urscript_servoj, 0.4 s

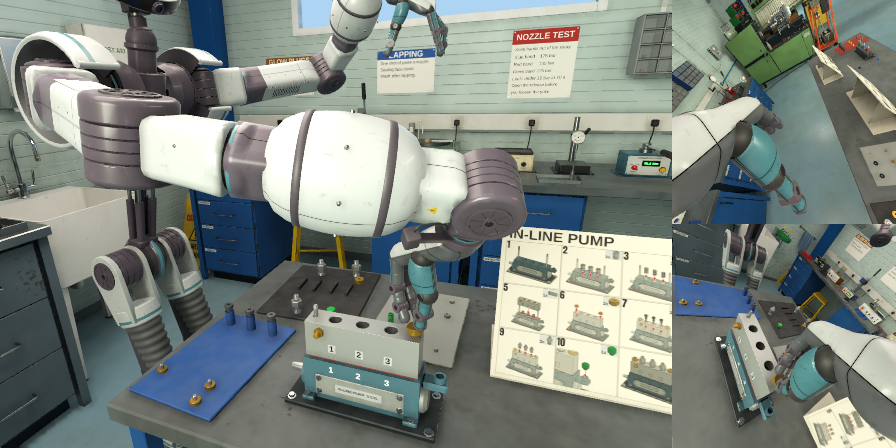R joints 91 31 -92 49 123 -96 -115, 775 -254 198, 2 2 -100, -66 75 0, 6, tips 21 45 153, 34 71 155, 9 71 155. L joints 107 61 -58 106 71 -106 51, 636 370 640, -1 0 -100, -96 -27 0, 119, tips 21 14 152, 30 -130 154, 6 -130 154. Torso joints 558. Base. Camera 873 -817 540, -36 88 -32, 93 37 -3
servoj([1.5959, 0.5433, -1.5999, 0.8491, 2.1444, -1.6702, -2.0105]) # right
rq_move(242) # right
set_thumb([0.021, 0.045, 0.153]) # right
set_index([0.034, 0.071, 0.155]) # right
set_middle([0.009, 0.071, 0.155]) # right
servoj([1.8594, 1.0622, -1.0167, 1.8500, 1.2409, -1.8448, 0.8975]) # left
rq_move(0) # left
set_thumb([0.021, 0.014, 0.152]) # left
set_index([0.030, -0.130, 0.154]) # left
set_middle([0.006, -0.130, 0.154]) # left
set_torso([0.558])
set_base([0.000, 0.000, 0.0000])

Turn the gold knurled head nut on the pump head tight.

servoj([1.6269, 0.4572, -1.6592, 0.7515, 2.0972, -1.8196, -2.2486]) # right
set_thumb([0.022, 0.045, 0.154]) # right
servoj([1.8661, 1.0621, -1.0124, 1.8530, 1.2433, -1.8497, 0.8996]) # left
set_torso([0.556])
set_base([0.000, 0.000, -0.0004])
